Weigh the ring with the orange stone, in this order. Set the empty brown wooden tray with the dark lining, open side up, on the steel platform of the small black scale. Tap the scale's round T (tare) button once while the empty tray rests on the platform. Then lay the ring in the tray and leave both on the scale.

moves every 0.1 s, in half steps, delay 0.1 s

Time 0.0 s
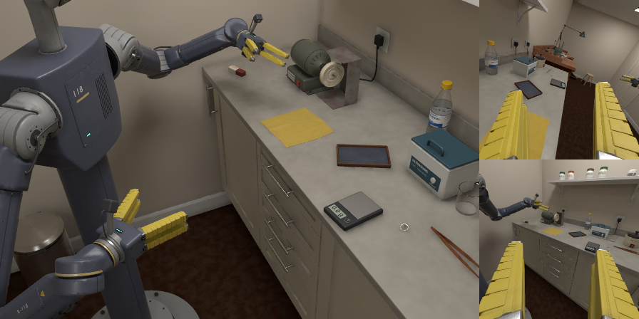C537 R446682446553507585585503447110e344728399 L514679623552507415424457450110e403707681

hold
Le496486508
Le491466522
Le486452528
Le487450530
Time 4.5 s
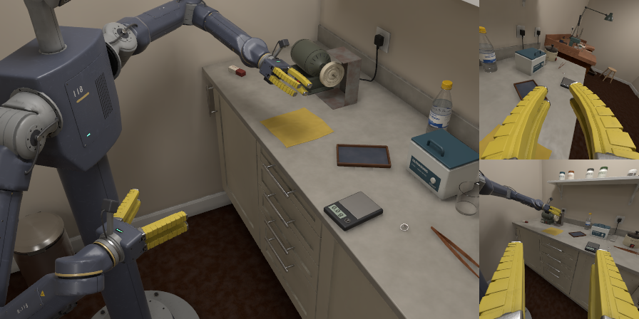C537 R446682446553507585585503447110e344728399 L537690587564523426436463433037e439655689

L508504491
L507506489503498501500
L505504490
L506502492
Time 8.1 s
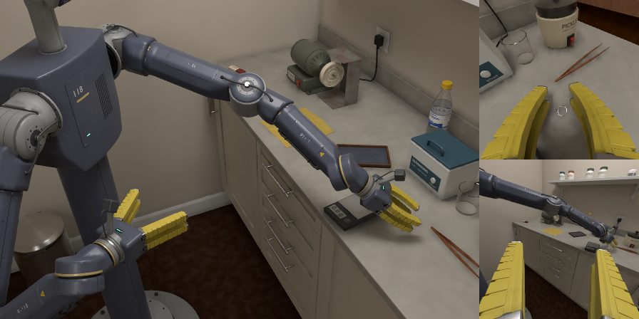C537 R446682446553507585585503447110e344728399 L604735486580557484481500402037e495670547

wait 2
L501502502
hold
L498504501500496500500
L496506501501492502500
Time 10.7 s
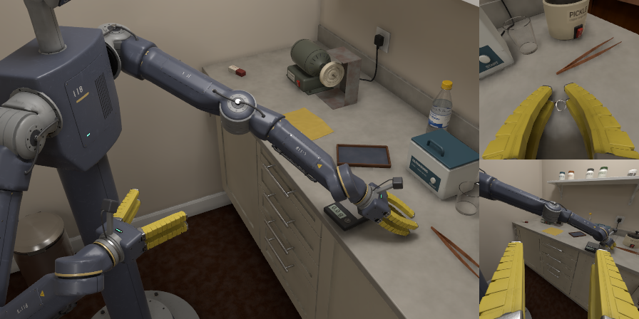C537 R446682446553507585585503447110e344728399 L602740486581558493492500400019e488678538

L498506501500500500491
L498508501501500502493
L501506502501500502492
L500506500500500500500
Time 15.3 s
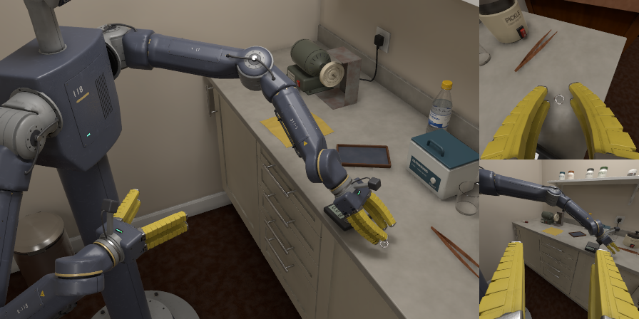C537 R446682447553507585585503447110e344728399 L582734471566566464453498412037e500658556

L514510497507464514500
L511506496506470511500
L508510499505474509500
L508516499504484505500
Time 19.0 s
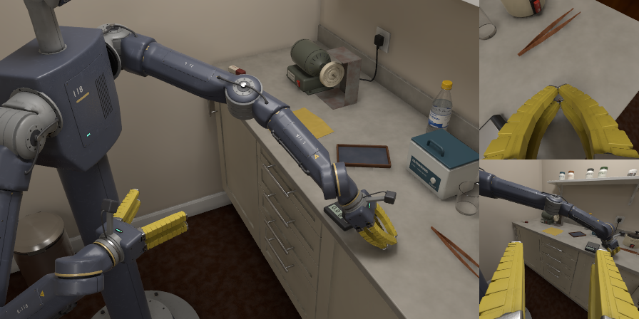C537 R446682446553507585585503447110e344728399 L585741471563575478468500405000e494667544

L484506501501534502500e524486551
L482506502501534502500
L482506502502536499500
L484504501500534500500
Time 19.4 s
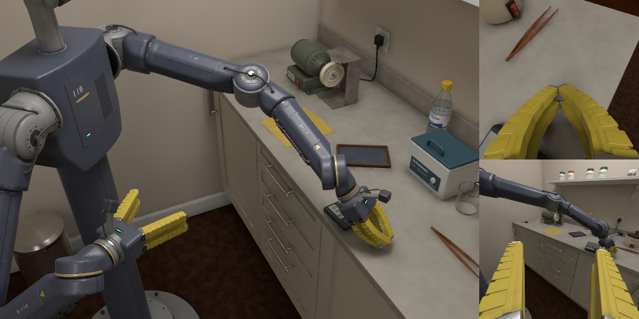C537 R446682447553507585585503447110e344728399 L582741471555575464446500416000e498665555

L486504503500530500500
L488504502500524500500
L490504501500516500510
L496504501500508500506
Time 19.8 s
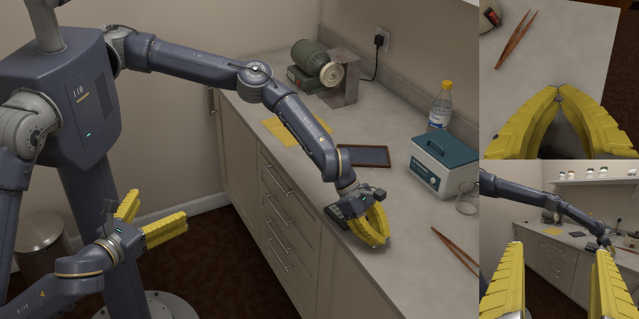C537 R446682447553507585585503447110e344728399 L579741471549575455432500426000e500666561

L498504501
hold
hold
hold
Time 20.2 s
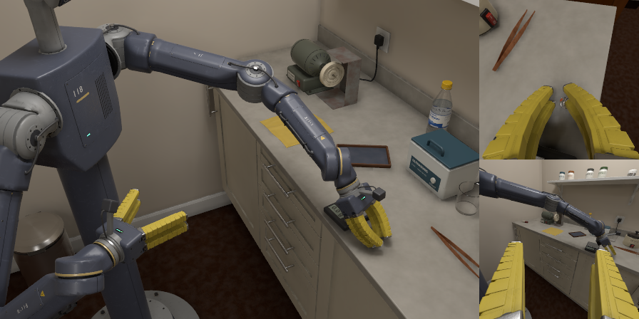C537 R446682447553507585585503447110e344728399 L579741471548575455431500427014e500667561

hold
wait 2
L500496500
L498486501500502500508
L500472500
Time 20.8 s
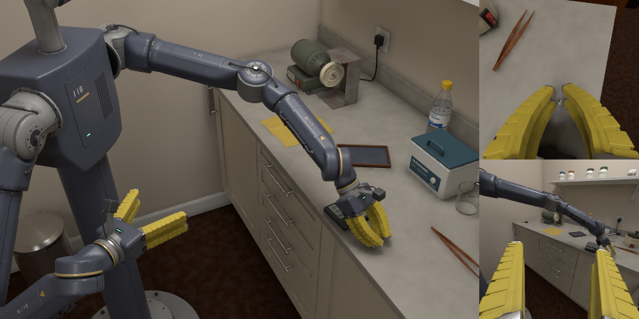C537 R446682446553507585585503447110e344728399 L579741471548575455431500427013e500666562

L500464500
L500470500
L500480500
L500490500
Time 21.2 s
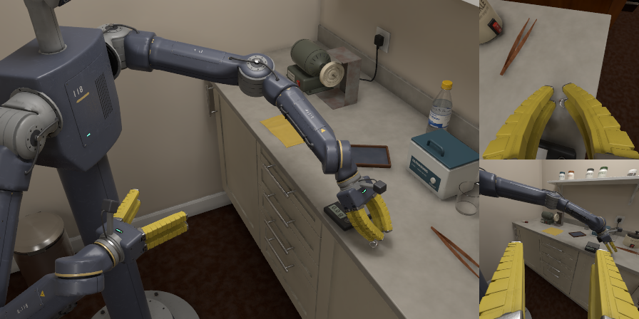C537 R446682447553507585585503447110e344728399 L579734471548575454431500428023e501662563

hold
L500498500
hold
hold
L500494513503496503500e504484505
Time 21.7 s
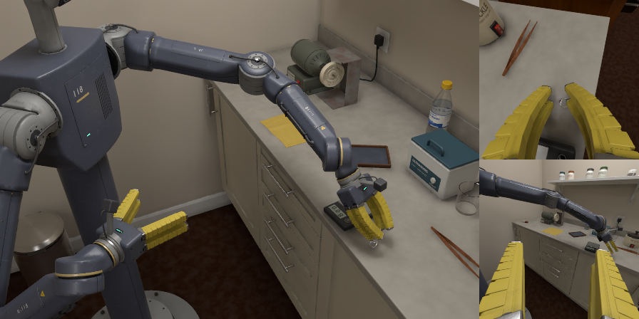C537 R446682447553507585585503447110e344728399 L579733471547575454431500428023e501662564

L500490530505494509500e505476515
L501484552506492513500e510472535
L501482570508488516500e512470547
L501480578508488516500e511470551
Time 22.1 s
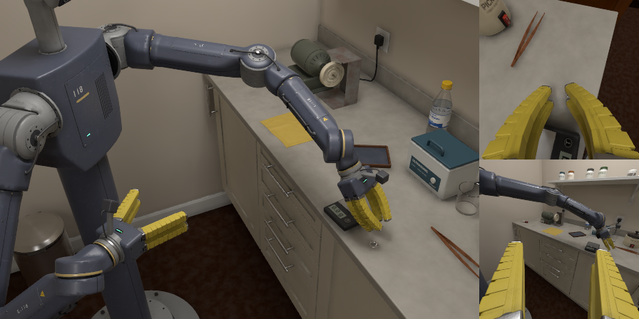C537 R446682447553507585585503447110e344728399 L579730482544581461436498423023e503656570

L498486575507490514500e509474550
L500492561506490513500
L500494549509488514500
L499496553512484515500
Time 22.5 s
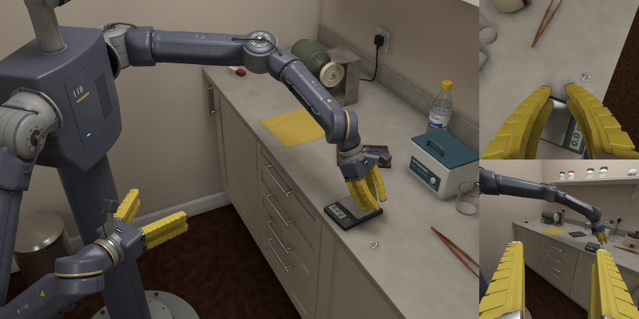C537 R446682446553507585585503447110e344728399 L579728495538587469443496418023e504651578

L500496568514480516500
L501498589517478519500e501478523
L501500601518478521500e501478527
L500498606516478522500e501482529
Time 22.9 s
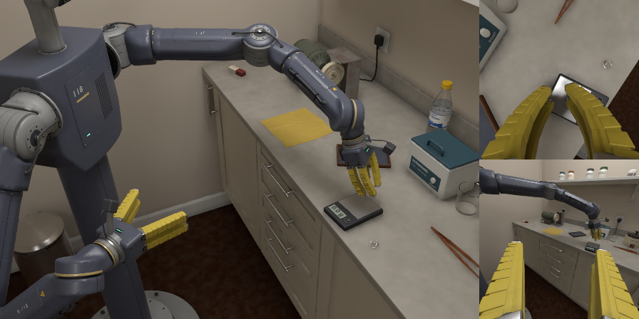C537 R446682446553507585585503447110e344728399 L579727513530594484456499410023e505647583

L500500606517476519500e501488527
L499500602517478519500e500492519
L498500594517478519500
L501500576515480518500
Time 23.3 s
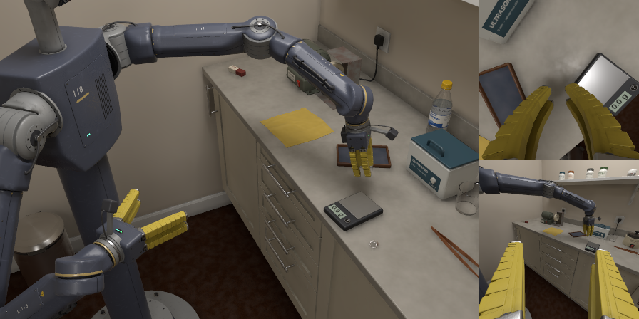C537 R446682446553507585585503447110e344728399 L579727535517599499472504404023e505645589

L500504555514482516500
L498504545511486513500
L498506545510490509500
L500512555508490506500
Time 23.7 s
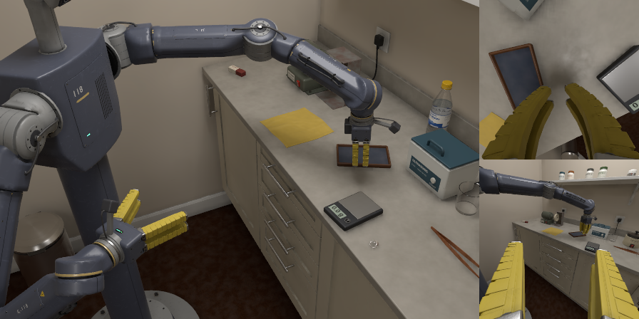C537 R446682447553507585585503447110e344728399 L578728547507599508482510402023e505647588

L501518559510490505500e499508511
L500518549508492506500e501508502
L500514530506494504500
L499508517505496502500
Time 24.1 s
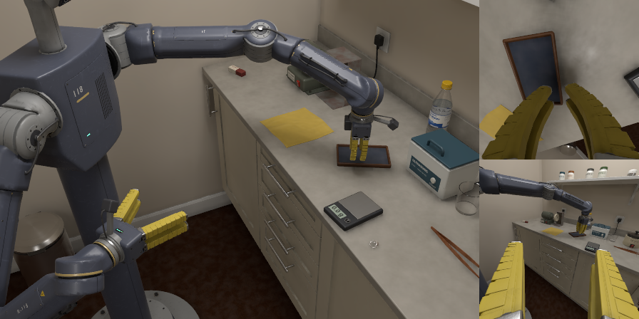C537 R446682446553507585585503447110e344728399 L578731557503599514488514402023e505649589

L501504508
hold
hold
hold
L499510498
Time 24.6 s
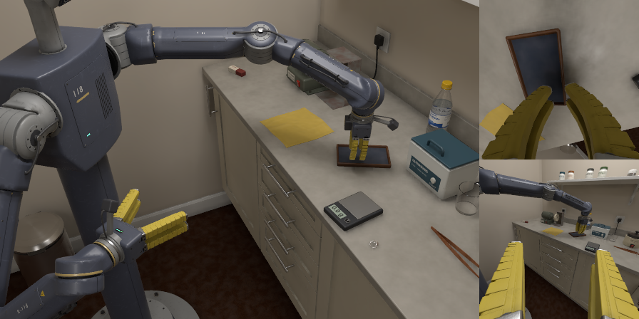C537 R446682447553507585585503447110e344728399 L579732558502599515488516402023e505649589

L499522498
L499536498
L500542500
L500536500
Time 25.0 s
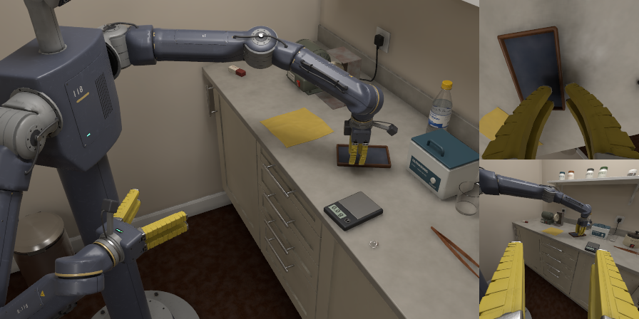C537 R446682446553507585585503447110e344728399 L578739557502599515488516402023e505654587

L500528500
L500520500
L500514500
L500508500
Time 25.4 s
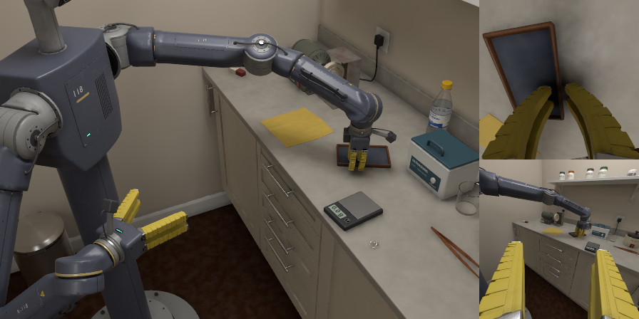C537 R446682447553507585585503447110e344728399 L578743558502599516488516402023e504658586

hold
hold
L500504500500500500477
hold
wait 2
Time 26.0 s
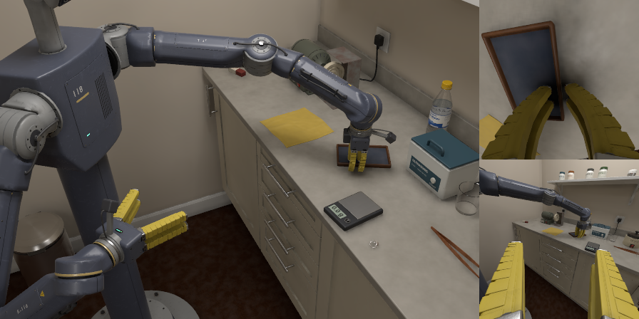C537 R446682446553507585585503447110e344728399 L578743558502599516488516402022e504658586

hold
hold
hold
L500502500
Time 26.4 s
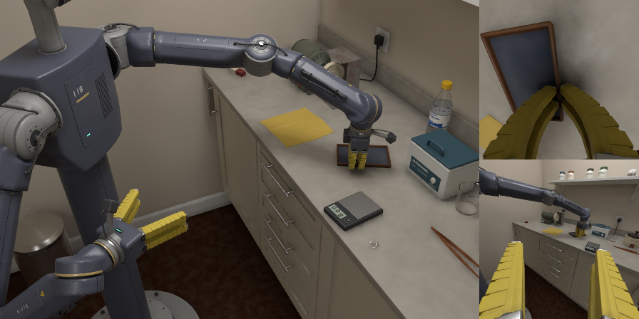C537 R446682446553507585585503447110e344728399 L578744557502599516488516402004e504658586

L499496498
L496486495
L494468489500504500500
L495448485500506500500e503456508
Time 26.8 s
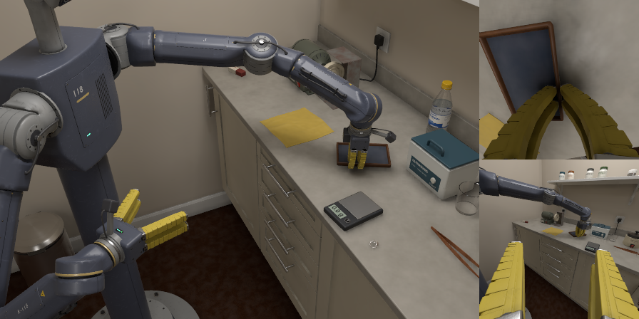C537 R446682447553507585585503447110e344728399 L578740556502599515487516402004e505655587

L491444480500506500500e501452504
L489454474500508500500
L486468465500512500500
L483480455501516502500
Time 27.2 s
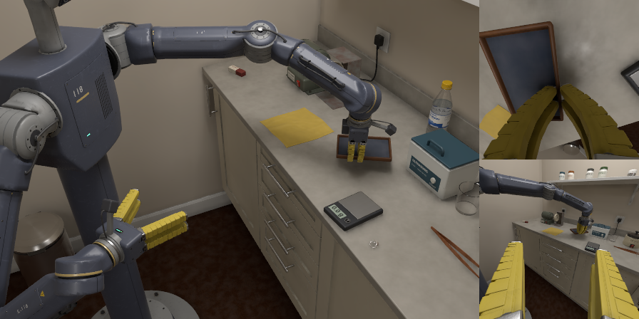C537 R446682447553507585585503447110e344728399 L576731551504599515481515403004e505647588

L476488441501522502500
L472494425500526500500e500488468
L468496412500528500500e498488458
L465498404500530500500e496494453
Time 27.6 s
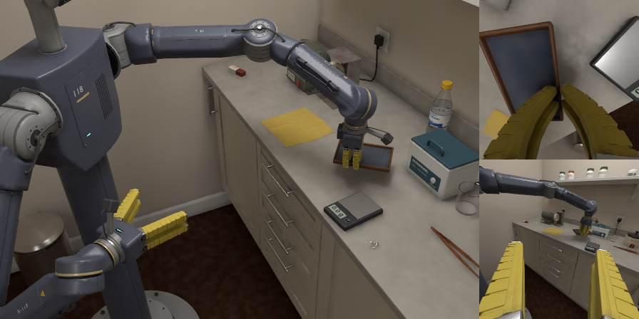C537 R446682447553507585585503447110e344728399 L570729535506599514463515408004e505645581

L466500408500530500500e496500451
L468502414500528500500e495502453
L473502427499526498500e495504460
L481504445499522498500e496504470
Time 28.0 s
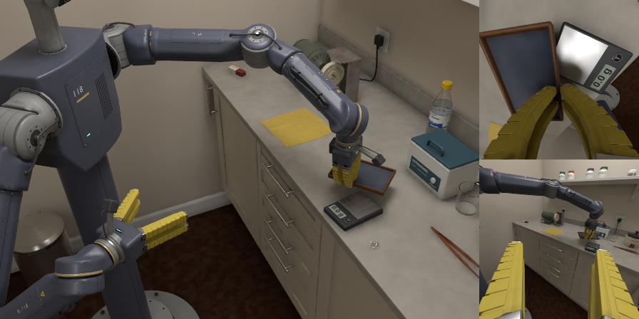C537 R446682446553507585585503447110e344728399 L563729516509599513444516418004e504645571

L485508456500516500500
L486512458500510500500
L488514464500506500500
L492514475500504500500
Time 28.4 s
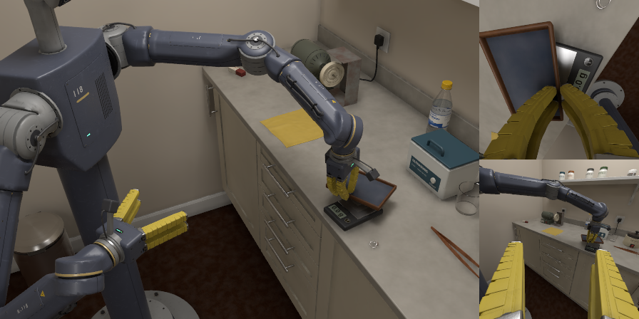C537 R446682446553507585585503447110e344728399 L560732507510599512437516424004e502648564

L495512485
L497506492499502498500
L499502496
hold
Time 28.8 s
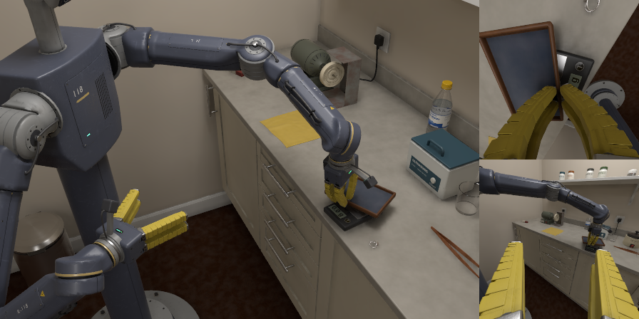C537 R446682447553507585585503447110e344728399 L559733505511599512436516425004e502649563

hold
L499502498498500501500
L497508497495500504500
L494512496493500504500
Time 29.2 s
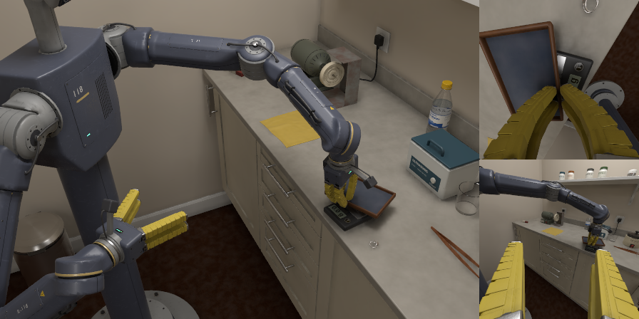C537 R446682446553507585585503447110e344728399 L559734504509599510436514425004e502650563

L494516496494500502500
L497516497496500501500
L499514498498500501510
L500508500500500500509
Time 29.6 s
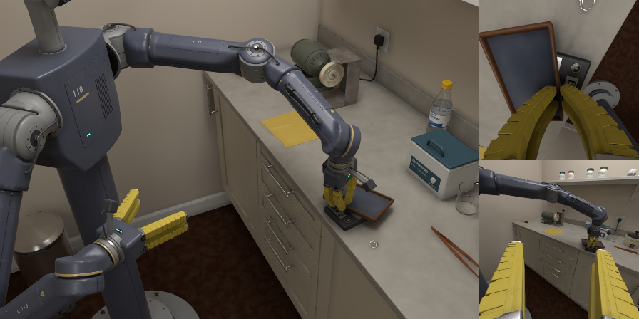C537 R446682446553507585585503447110e344728399 L558738504508599507436510424004e502653564

hold
hold
L500500500
hold
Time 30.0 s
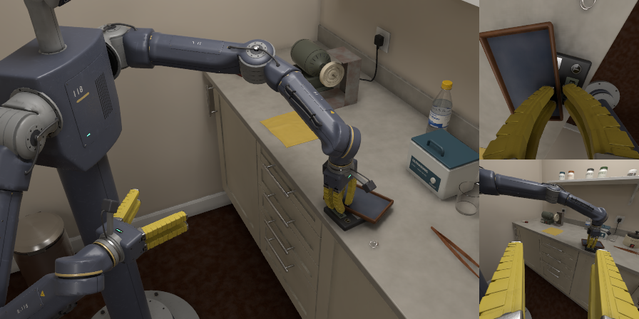C537 R446682447553507585585503447110e344728399 L558738504508599507436510424016e502653564

hold
hold
L499488498
L499476498497500499484e501478504
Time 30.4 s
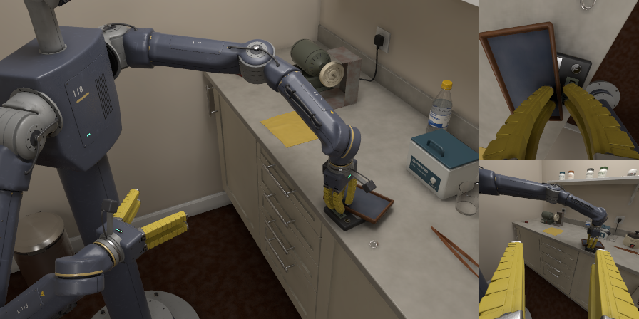C537 R446682446553507585585503447110e344728399 L558737504508599507436510424016e502652564

L501470497492500496500
L504474494487500492500
L504480488484500491500
L504480482483500489500
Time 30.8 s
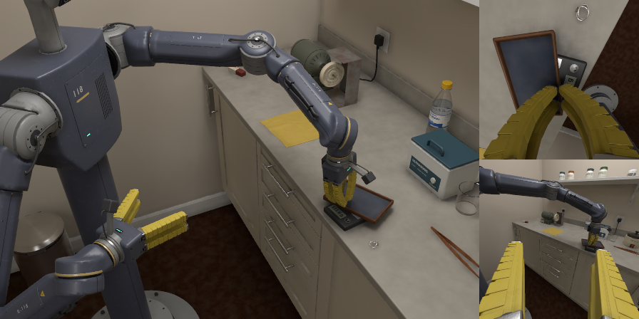C537 R446682447553507585585503447110e344728399 L558732502513599499436508424000e503647570

L504486480483500489500
L506492479482500489500
L508498474478500486500
L508498468475500483500
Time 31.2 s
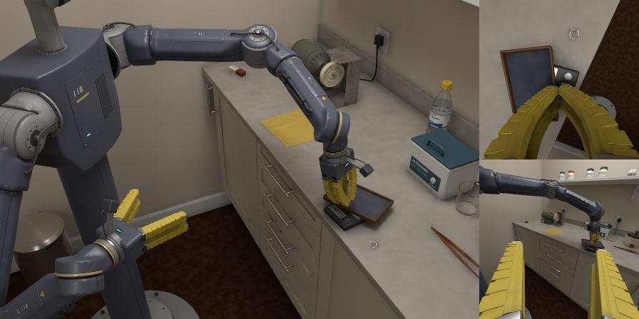C537 R446682447553507585585503447110e344728399 L560729497522596486437503423000e504646576

L508500468473500484500
L509500470476502485500e502508525
L506504475479500488500
L504504475482500489500
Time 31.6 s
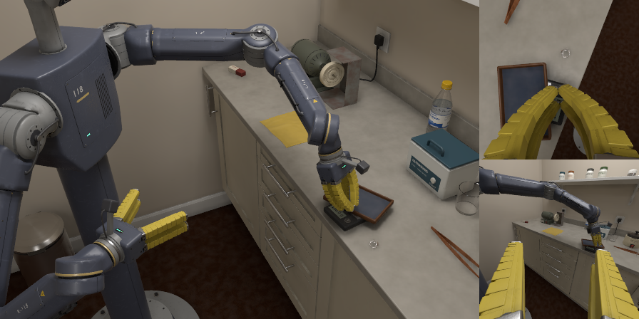C537 R446682446553507585585503447110e344728399 L561730491532590469436497423000e505648581

L506510475483500489500
L506514475483500487500
L504512482484500491500
L503506490489502493500
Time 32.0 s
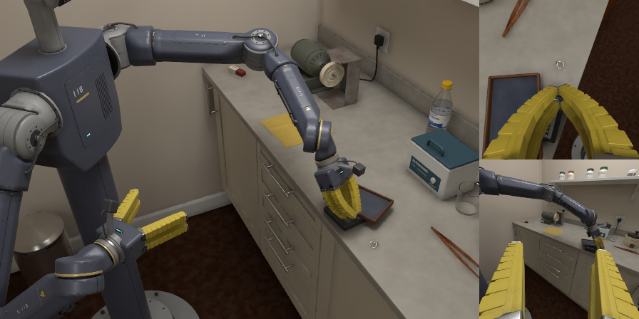C537 R446682447553507585585503447110e344728399 L562732486539582459436492424000e505653583

L502504493
L501502496497500499500
hold
hold
